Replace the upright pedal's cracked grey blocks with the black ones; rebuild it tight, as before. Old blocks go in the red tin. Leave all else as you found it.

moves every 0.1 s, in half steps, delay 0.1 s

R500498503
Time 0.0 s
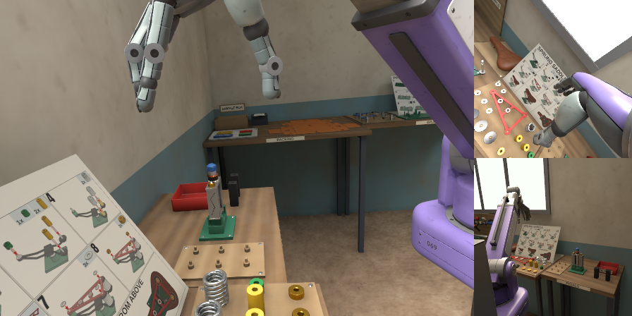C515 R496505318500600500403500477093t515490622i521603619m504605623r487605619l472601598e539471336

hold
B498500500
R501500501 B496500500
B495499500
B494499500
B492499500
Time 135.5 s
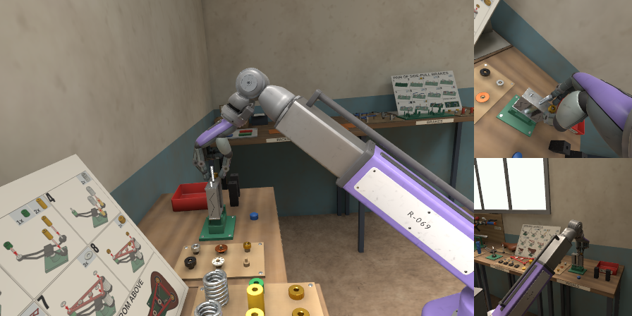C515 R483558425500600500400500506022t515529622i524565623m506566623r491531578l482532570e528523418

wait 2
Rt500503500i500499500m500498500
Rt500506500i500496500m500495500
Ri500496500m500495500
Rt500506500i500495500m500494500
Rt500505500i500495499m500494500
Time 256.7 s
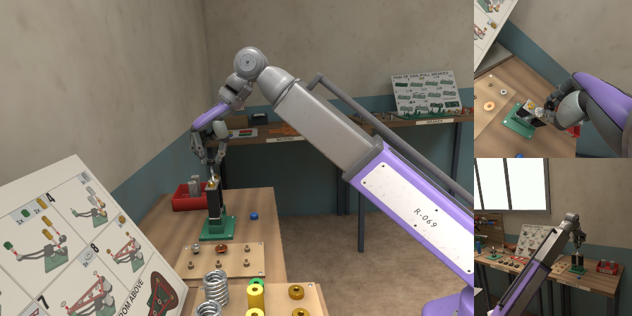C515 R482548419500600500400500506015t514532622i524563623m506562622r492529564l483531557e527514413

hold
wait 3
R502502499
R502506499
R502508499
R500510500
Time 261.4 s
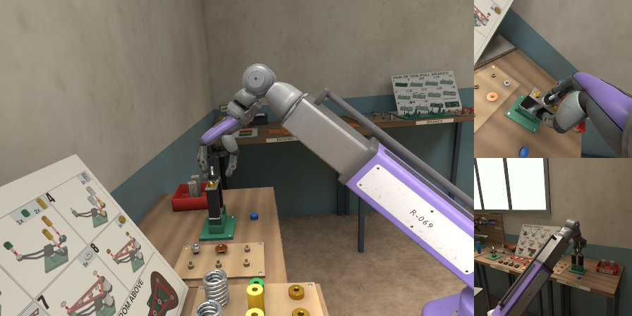C515 R485556422500600500400500505031t515526622i525575624m506569623r491532578l482532570e530522416

R480498454i498491499m500499500
R498498438i500498499m500502500
R523500457i500501500
R533500504
R525498550
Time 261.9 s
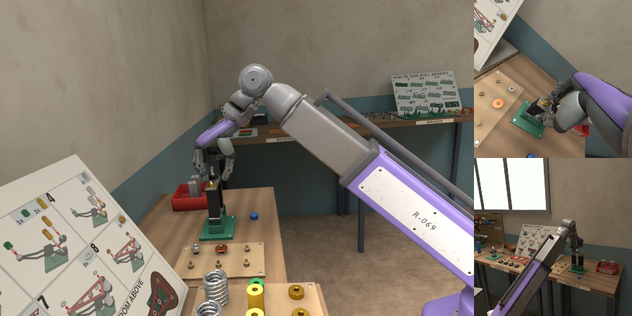C515 R486556414500600500400500505032t515526622i523569623m507576624r491532578l482532570e531523409

R504498567m499492498
R482500549m498486497
R475500503i497490499
R480500454i499491499m500499500
R498500438i500498500m501502501
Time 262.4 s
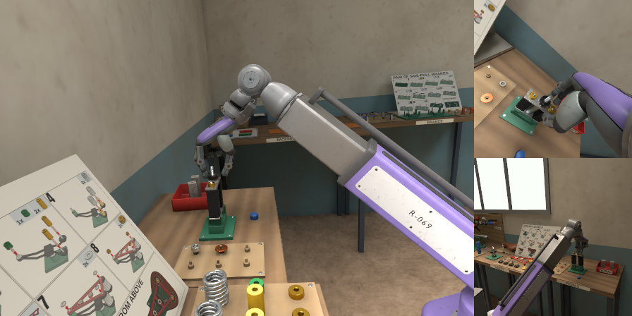C515 R483556419500600500400500506027t515526622i523568623m506567622r491532578l482532570e528522414

R522498458
R531498505i500502500
R526498552
R504500567m498493499
R482500549m497487497
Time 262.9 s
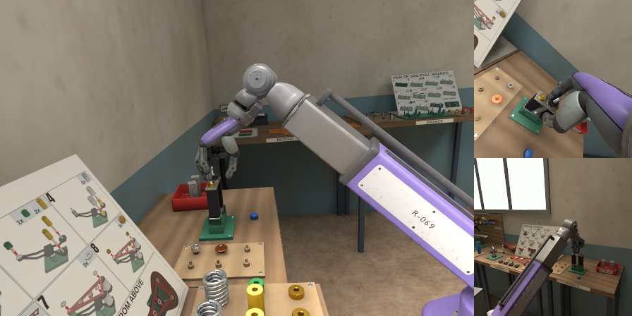C515 R486556420500600500400500505035t515526622i526578623m507574624r491532578l482532570e532522415

R475500503i497490500m499493498
R480498454i499492500m500499500
R500498437i500498500m501501501
R523498457
R531500505i500502500m500501500
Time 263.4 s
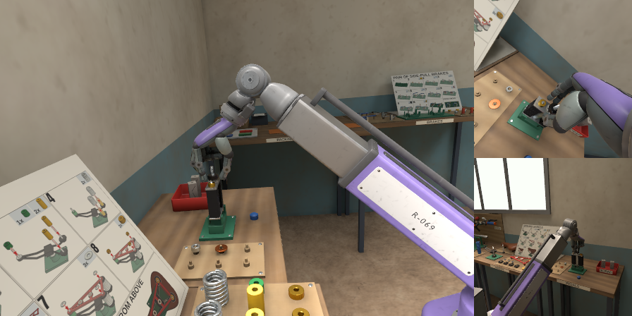C515 R484556414500600500400500506028t515526622i523568623m507570624r491532578l482532570e530522409

R524500553i500501500
R504500567m499493498
R482500549m498487497
R475498503i497490499
R480498454i499492499m500499500
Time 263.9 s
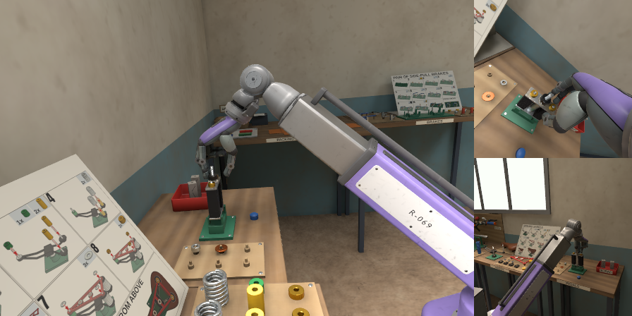C515 R483556422500600500400500505028t515526622i524570623m506567622r491532578l482532570e529522416

R500500437i500498500m500501501
R522500460i500501500m500502501
R531498505
R526498552i500501500m500498499
R506500566m500493498
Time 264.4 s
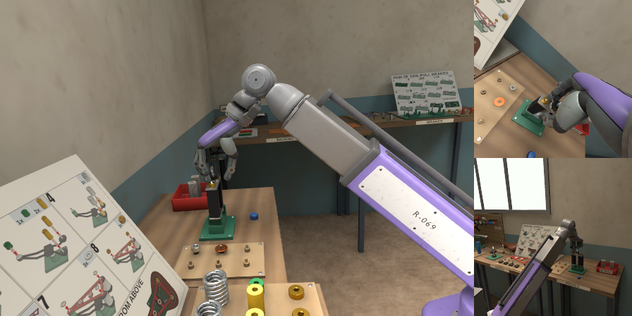C515 R486556417500600500400500505034t515526622i524570623m507580625r491532578l482532570e532522412

R482500549m499487497
R475498521i497490499
R483498506i498491499m500499500
Ri500498500
Rm500502501
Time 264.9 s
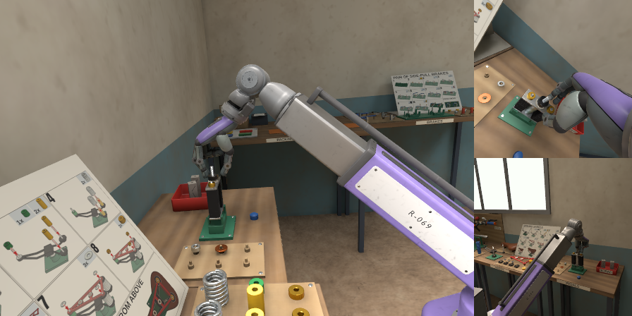C515 R483556423500600500400500506027t515526622i523568623m506568623r491532578l482532570e528522417

Ri501502500
R500500496
R498500465
R498500438
R514498444
R530498480
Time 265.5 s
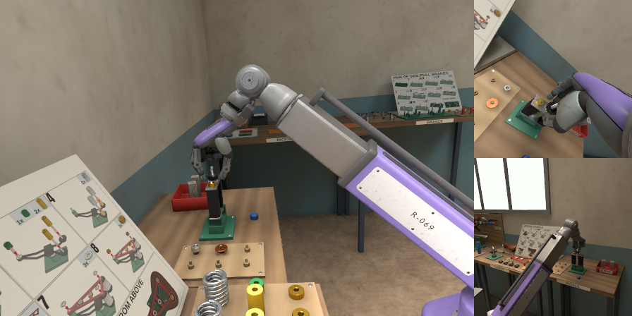C515 R484556414500600500400500506029t515526622i524569623m507571624r491532578l482532570e529522410

R530498530
R516498564m499495499
R492500560m498489497
R477500529i497493500m499488497
R475500477i497490499m500497499
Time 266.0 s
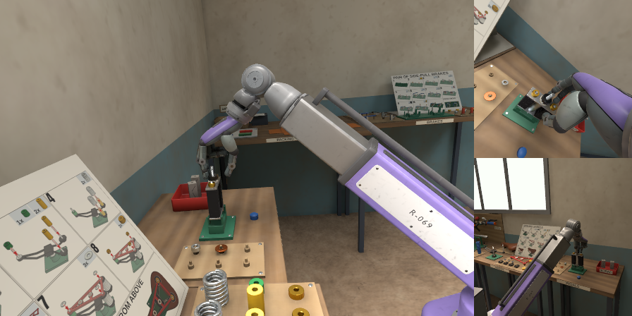C515 R483556422500600500400500505028t515526622i524570623m506567622r491532578l482532570e530522417

R489500441m500501501
R513500445i500499500
R531498478i501501500
R530498530
R516498564i500501500m500495498
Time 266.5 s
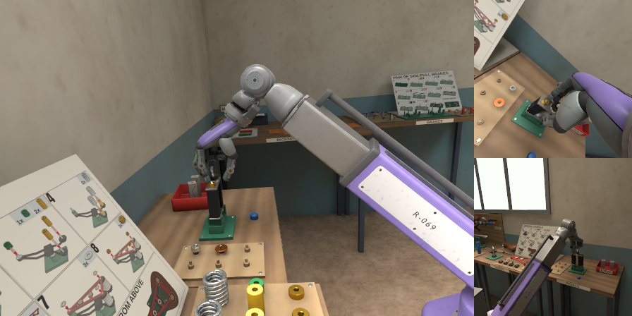C515 R486556415500600500400500505033t515526622i524569623m507579625r491532578l482532570e532523410

R492500560m499488497
R475500530m499487497
R476500478i497490499m500497499
R489500441m500501501
R513498445i500499500
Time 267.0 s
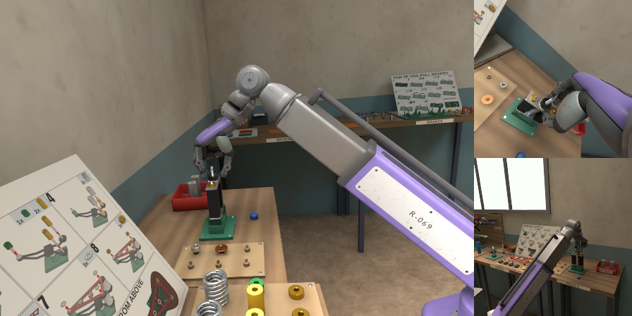C515 R482557417500600500400500506027t515526622i523568623m506568622r491532578l482532570e528522412

R530498479
R530498530
R516500564m500496498
R493500562m498489497
R476500532m498487497
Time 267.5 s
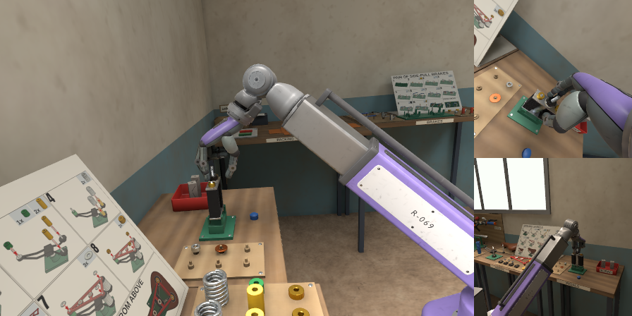C515 R485557421500600500400500505033t515526622i525577623m507571623r491532578l482532570e531522416

R476500478i498490499m500497499
R489502441m500501500
R514500446i500499500
R530500479i500501500m500501501
R530498530
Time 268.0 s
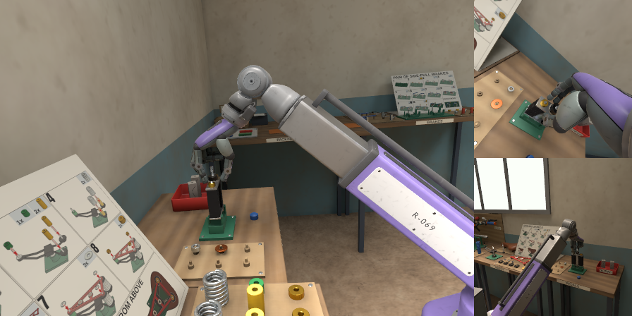C515 R485557414500600500400500506030t515526622i524569623m506574624r491532578l482532570e531523409

R518498563
R494500559m499488498
R475500535502502499500m499486497
R475500481i496490499m500495498
R487500442i499495500m500501500
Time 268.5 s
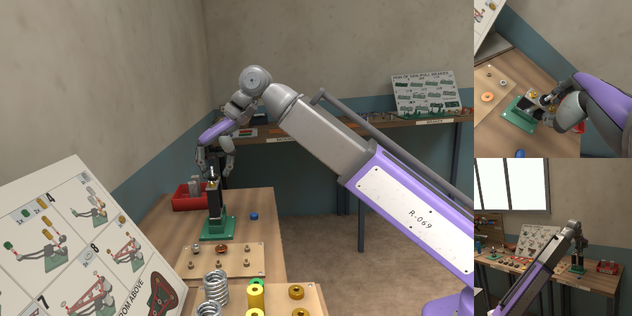C515 R483557421500600500400500506027t515526622i523569623m506566622r491532578l482532570e528522415

R513498445i500499500
R530498480i501501500
R530498530
R518500563
R494500559m499489497
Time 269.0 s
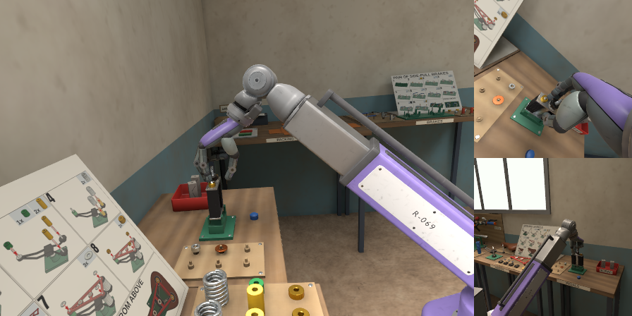C515 R486557418500600500400500505035t515526622i527574623m507578625r491532578l482532570e532523413

R476500537i497495500m499487497
R476498514i496489500m500496499
Rm500501500
Ri500499500m500502501
Ri501501500
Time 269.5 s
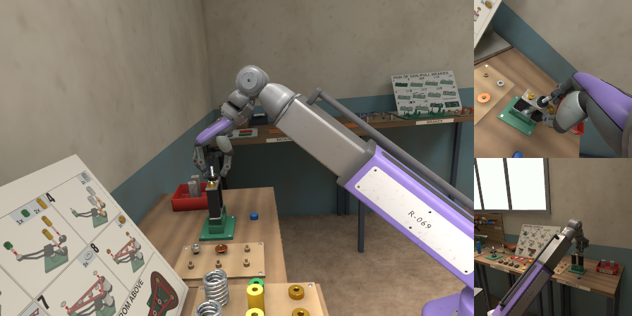C515 R483557423500600500400500506027t515526622i523568623m506569623r491532578l482532570e528522417

hold
R500492500t500499500i500503500m500502500
R500478500
R502464499t500499500
R502454499
R500450500
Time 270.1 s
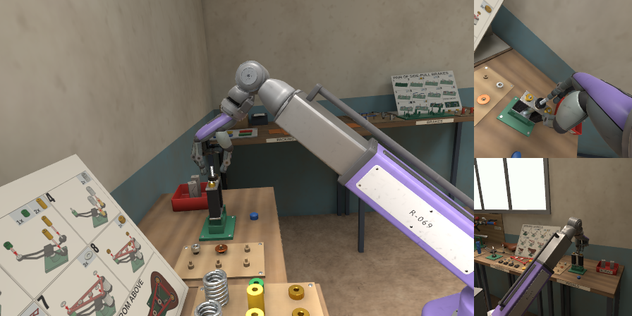C515 R483552423500600500400500506031t515525622i524571623m506570623r491532578l482532570e528517417

R500454500
R501468502
R503482501
hold
hold
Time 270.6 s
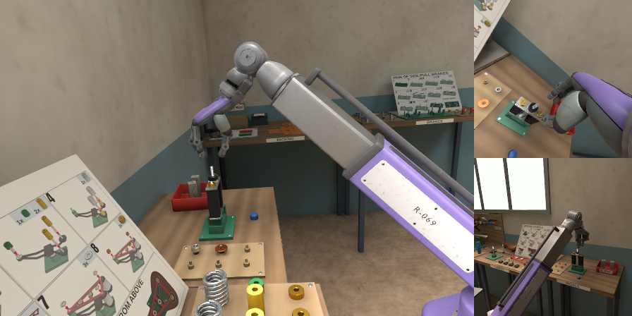C515 R483544423500600500400500506031t515525622i524571623m506571623r491532578l482532570e527511417

R500500500
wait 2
Rt500499500i500502500
Rt500491502i499510500m499493497
Rt500479502i496521499m499481488
Rt500471500i495527496m499472475
Rt500474498i494522495m500476471
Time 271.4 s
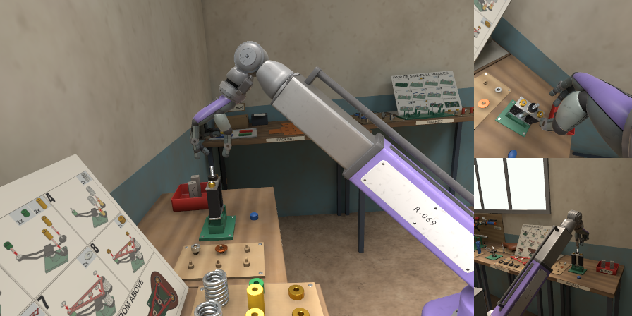C515 R483544423500600500400500506051t515505624i520591622m505551610r491532578l482532570e527511417

Ri495512496m501486478
Rm501494488
hold
Rm500499498
R500500496511494499500t500504500i500497501
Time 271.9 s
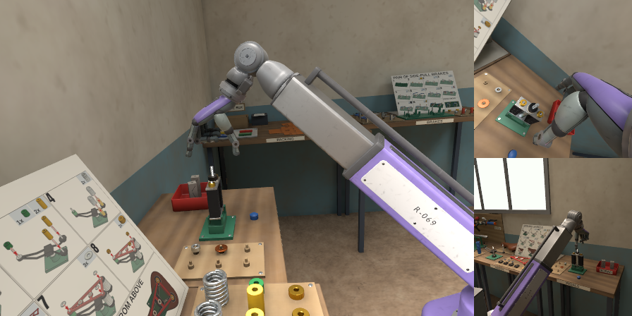C515 R483544423500600501400500505065t515490622i515603618m506536587r491532578l482532570e527511417

R499500489533486499500t500507500i500494502
R501502484549478500500t500510500i500491503
R502502481557476503500t500510500i500492502
R503504483558476505500t500511500i500493502
R503506483559476506500t500511500i500493501
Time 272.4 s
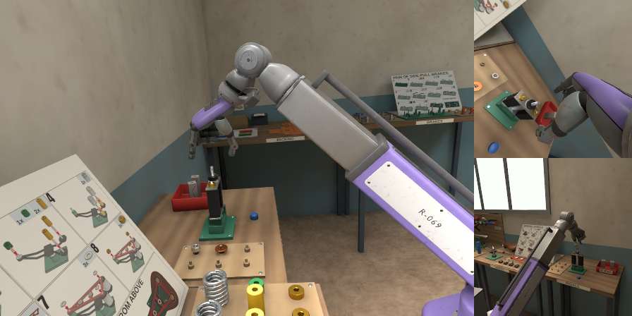C515 R482545421496593537401500489046t515503622i515593622m506536587r491532578l482532570e529514403

R503506483558474509500t500510500i500492501
R503508483557474512500t500507500i500491501
R504510485556474514500t500506500i500491501
R505512487555476517500t500504500i500491500
R504516489552476519500t500504500i500490500
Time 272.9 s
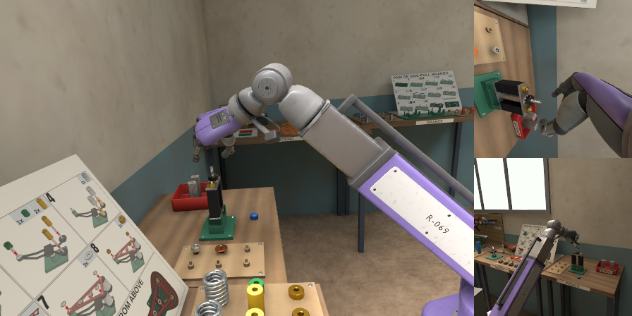C515 R482546419476564573405500468027t515515622i516579623m506536587r491532578l482532570e538528390

R504522489546478517500t500505500i500496500
R504528494534484514500t500506500i499496500
R503532496517492507500t500499500i499500500
R502534499t500500499i500494499m500500498r500499498l501500499
R500534500i500498500m500500499r500499500l501500500
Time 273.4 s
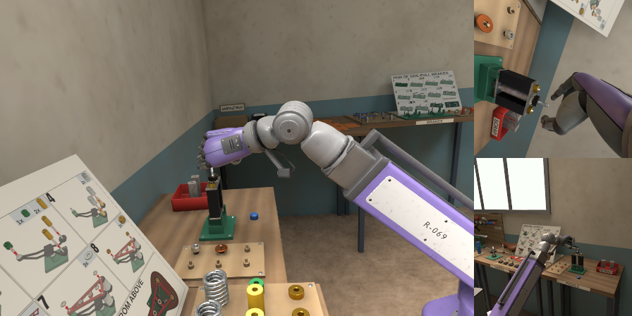C515 R482552417462542582409500458020t515519622i515572623m506536587r491531578l482532570e545543386

R501532502500500500500t500505500i500498500m500500501
R501528502m500500501l500500501
R501520502t500501500i500501500
R500512500t500504499i500495499m500500499r500500498
Rt500501500i499500500m500501500r500501499
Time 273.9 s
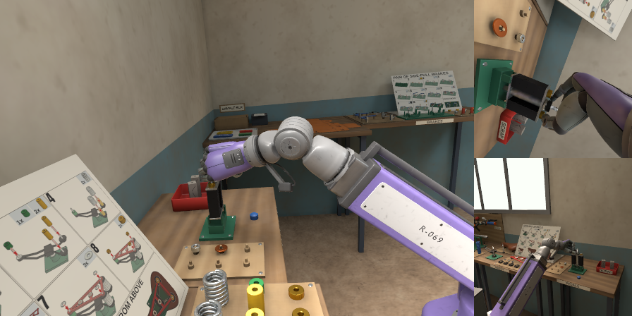C515 R482558418462542582409500458013t515524621i515568622m506536586r491531578l482532570e546548386

Rt500503500i500499500m500500499r500500499
Rt500506499i501495500m500499497r500499497l501500498
Rt500500501i500501500m500500501r499500500l501500501
Rt500502501i500499500m500500501r500500501
Rt500503501i500497500
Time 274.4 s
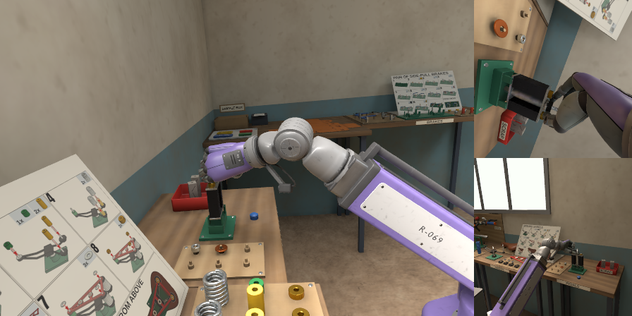C515 R482558418462542582409500458010t515527622i515568623m506536586r491531578l482532570e546548386

Rt500505500i501495499
Rt500506500r500500499
Rt500501499i500501500
Rt502518493i502486497m500499498r500500497l501500498
Rt504533483i505468488m500498496r500499496l501499497
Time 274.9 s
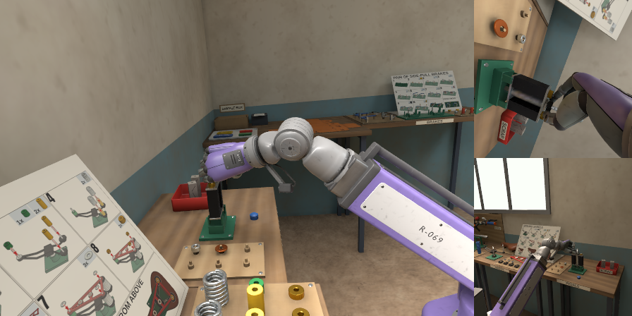C515 R482558418462542582409500458004t515531622i516564622m506536586r491531578l482532570e546548386

R500500500500502500500t506543474i508458478m500498496r500499496l502499496
R497500499500518500500m500498496r500499496l502499496
R495500498500534500500t506541475i508458478m501498496r500499496l502500496
R492498497500550500500m501499496r500499496l501499496
R490498498500558500500t507541474i508459478m500499496r500499496l501499496
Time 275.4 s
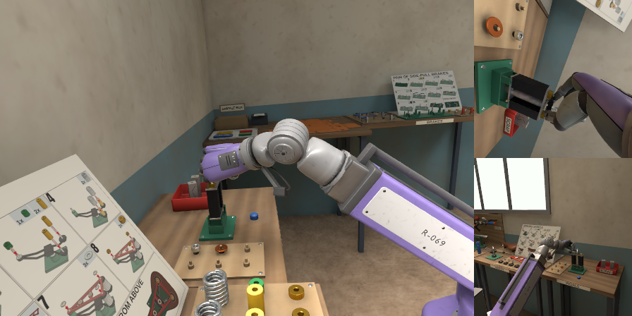C515 R482558418479542588403500476000t514533622i516562622m507533579r492530572l484530563e540548380

R490498498500564500500m500499496r500499496l501500496
R491498500500562500500t508542473m500499496r500499496
R494498501502544499500i508460479m500499496r500499496
R498498501502522499500m500500496r500499496l500500498
hold
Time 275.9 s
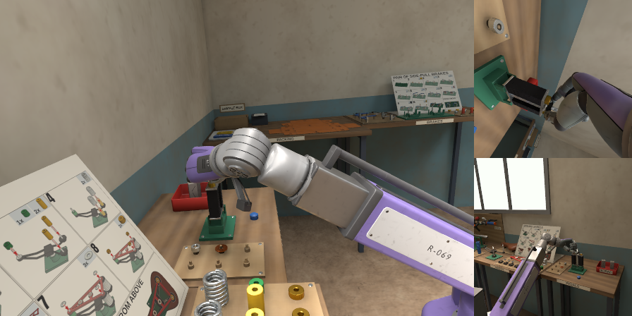C515 R481558418514542590401500515000t513531622i516561622m507532573r492528568l484530558e524547371

R502498499500502500500
Rm500500497r500500497l500501500
R500498500
hold
hold
hold
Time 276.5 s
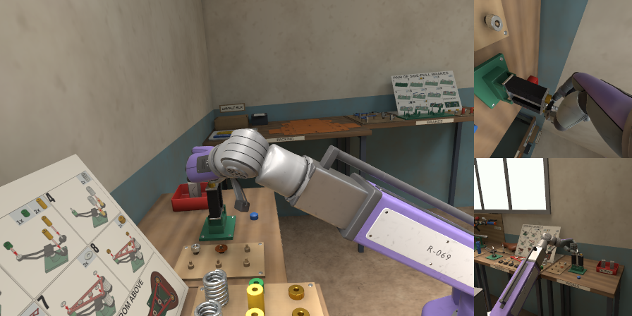C515 R482558418515542589401500516000t514533621i516562622m507532570r492528565l483531557e524547371

R500498500
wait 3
R500500500
hold
hold
R500498500
Rt507534481i506467485r500501499
Rt502514495i502487496r500500499
Rt499500500i500501500r500499500
Rt499500500r500499500
Rt500500499
Rt500500499i500501500
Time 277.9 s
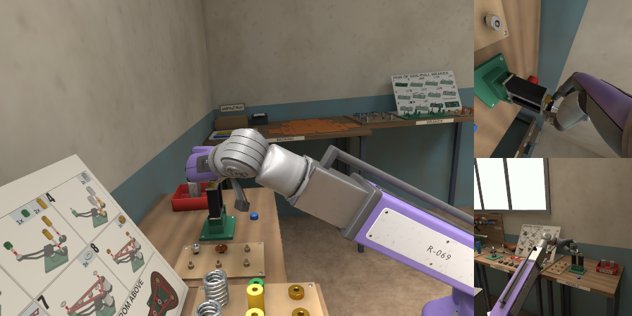C515 R482558418514542589401500516003t514530622i516564622m507532570r492527565l483531557e524547371

Rt500499499i500502500
Rt500494499i499508500m500500503r500501502l500500502
Rt501491500i499509501m500502510r499501505l499501505
Rt501494501m500501508r499501506l500500505
Rt501498501m500500507r499503507l500501509
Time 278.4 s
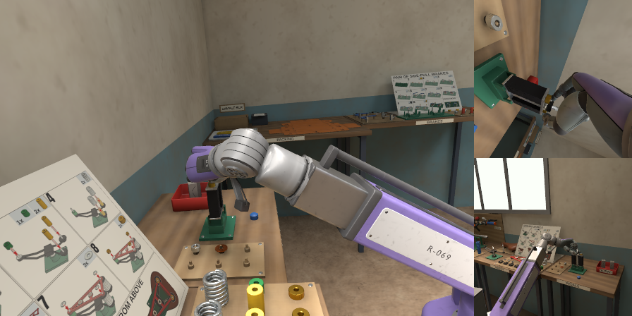C515 R482558418514542589401500516016t515523621i515573623m507533577r492528570l482531561e524546371

R501488497m499503508r500502505l500500505
R500474496t500501500i500499500m499503507r500502505
R500462496i500498500l500501502
R499458498m500501503r500501502l500501505
R500456500
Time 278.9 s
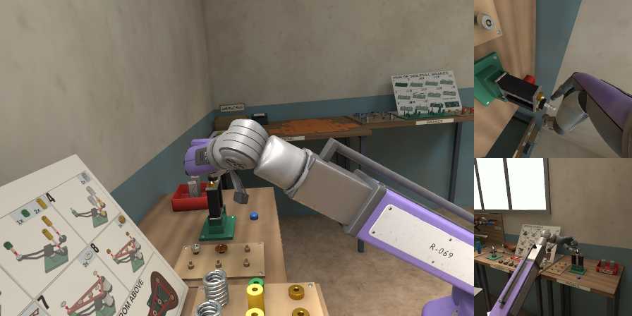C515 R482552418514542589401500516016t515523622i515572623m506536586r492531577l482532568e523541370

R501460502r500500501l500500502
R501474502l500500501
hold
hold
hold
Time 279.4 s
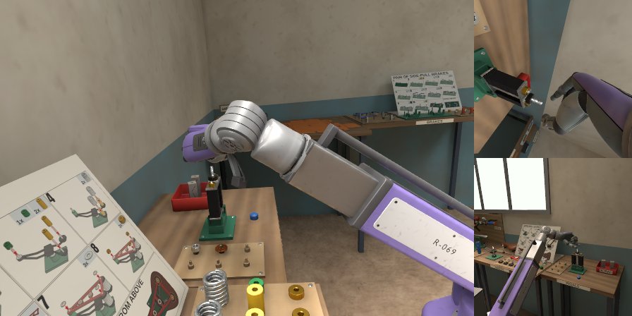C515 R482547418515542589401500516016t515523622i515572623m506536587r492531579l482532570e523536370

Ri500501500
Rt500494502i501508500m499505509
Rt500482502i503519499m498520526
Rt500473501i506526497m498549534
Rt500474499i506523496m501558525
Rt500484498i506513497m502544509
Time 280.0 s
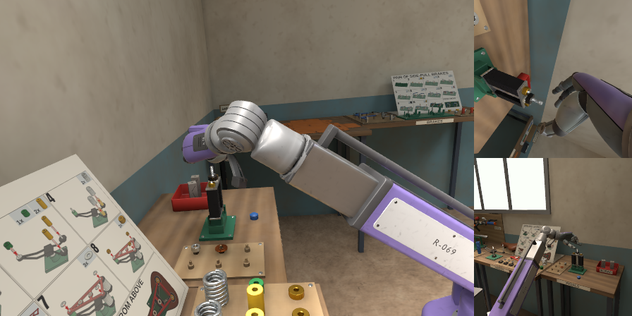C515 R482547418514542589401500516086t515494623i521601620m505590624r492531579l482532570e523537370

Rm502524500
hold
hold
R502500490475498504500t500502500i500497501m500496500
R504500480450496507500t500506500i500494502m500492500
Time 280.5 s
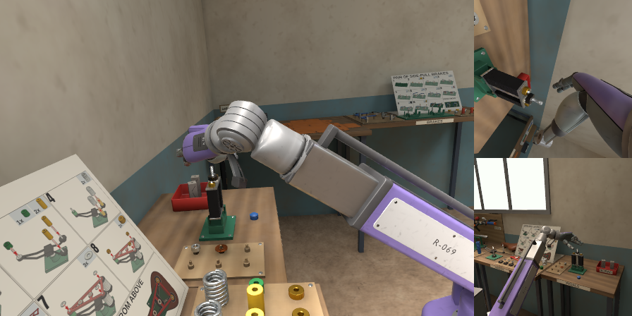C515 R482547417514546588401500516093t515491622i524602620m506603623r492531579l482532570e523535371

R505500475436494510500t500509500i500491503m500489500
R506502477435494508500t500511500i500490503m500489500
R506504477435494508500t500511500i500490502m500489500
R505506478433494509500t500511500i500490501m500489500
R505508475433494509500t500510500i500490501m500489500
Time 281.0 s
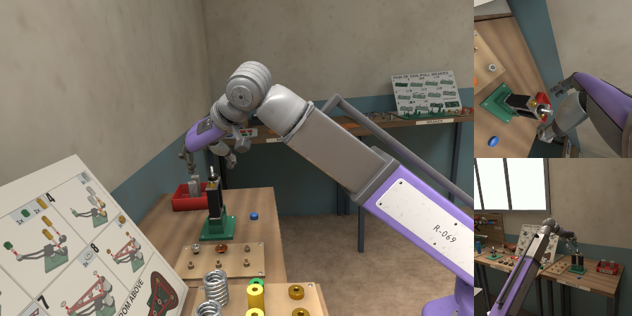C515 R482550409506586552401500510065t515507622i524587623m506586623r492531579l482532570e526521382

R505514473432494507500t500507500i500490500m500489500
R507526465433494504500t500506500i500491500m500495500
R509540455437496504500t500506500i500493500m500495500
R511564445457498503500t500507500i500499500m500496500
R513584440476498501500t500507500i500497500
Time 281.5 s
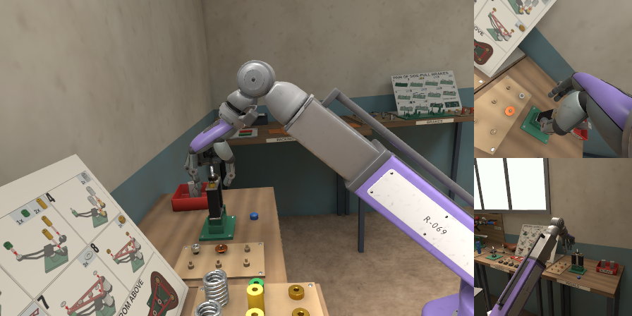C515 R484558398500600504400500506042t515518622i524575623m506574623r492531579l482532570e530524394

R511598450t500502499i499495499m500497499r500500499
R508600467t501517495i499487498m500489497r500499496l501500498
R504594485t500501500i500499500m501500500r500500499l500500501
R502586495i500504501m500503501
R503566501
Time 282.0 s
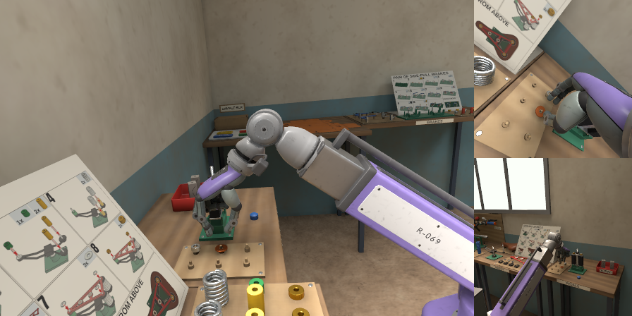C515 R485581390500600500400500505030t515525622i524570623m507570622r492531578l482532570e533545389

R501546502
R501524502
hold
hold
hold
Rt500504500i500492500m500497500
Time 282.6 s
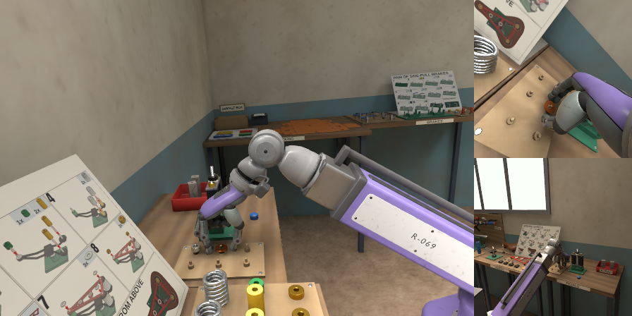C515 R485588390500600500400500505035t515523622i523572624m506572623r492531578l482532571e534551389

Rt500506500i500490500m500495500
Ri500490499m500495500
Rt500505500i500492499m500495500
Rt500505500i500497500m500495500
Rt500500499i500499500m500495500
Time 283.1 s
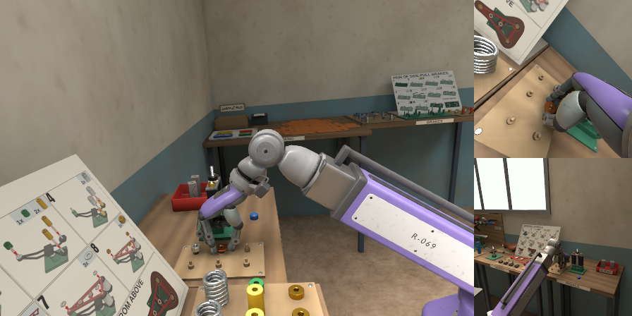C515 R485587390500600500400500505021t515527623i524562623m506565623r492531578l482532571e534551389

Rt500500499m500495500
Rt500506498i499497499m500499499l500501500
Rt501512497i499494499m500497498r500499497l501500498
Rt501516496i499492498m500495497r500499496l502499496
R500490500t501514496r500499496
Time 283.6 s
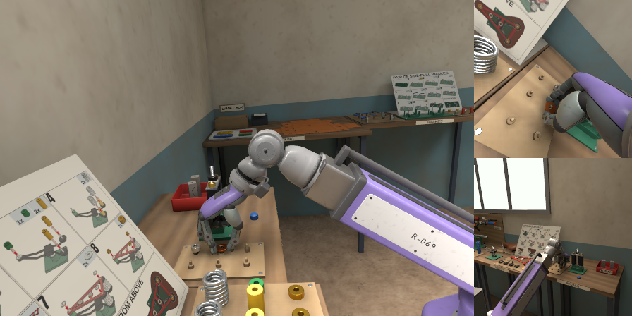C515 R485588390500600500400500505019t515529622i524562623m506564623r492531576l482532568e534551389

R500472500r500499496l502499496
R500446500r500499496l502499496
R501420502r500499496l501499496
R500402509r500499496l501499496
R496390520r500499496
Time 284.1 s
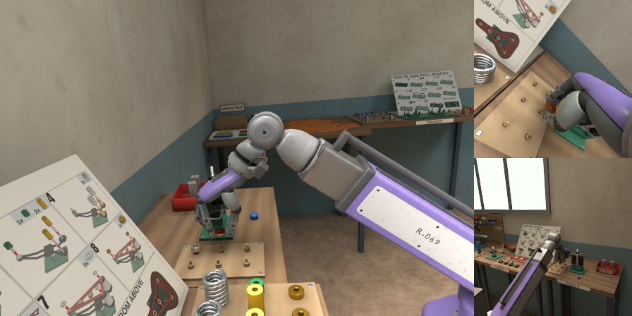C515 R485573391500600500400500505018t515530622i524560622m506564623r492529571l484530562e533538389

R493388535t501512497i499495499m500493498r500499496l501500498
R491390549r500499496
R490404565
R490422583m499493497r500500496l500501499
R491446594
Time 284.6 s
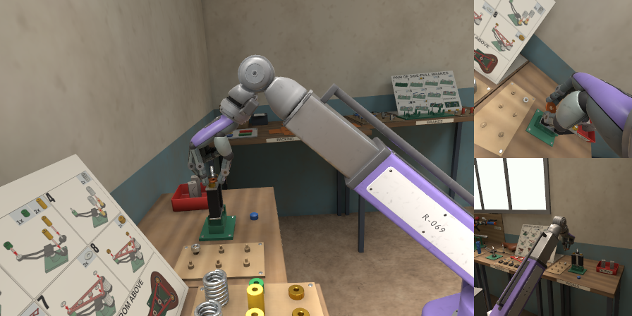C515 R483549404500600500400500505018t515529622i524560622m506564623r492528567l484530559e529516401

R493472593
R496494573t502513496r499500497l500501499
R498512541
R501520515
R500516504
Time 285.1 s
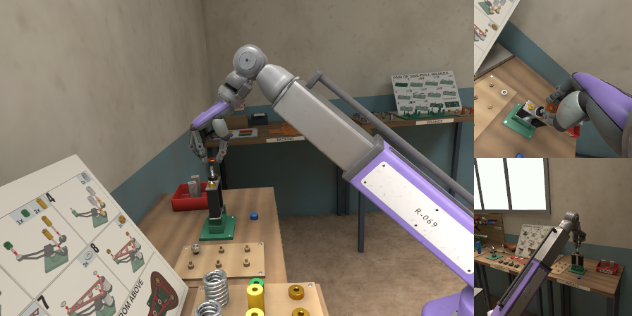C515 R482548418500600500400500505018t515529622i524560622m506564622r492528564l483531556e527514413

R501508502501502502500
R500504500
hold
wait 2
R499500498
R499502494
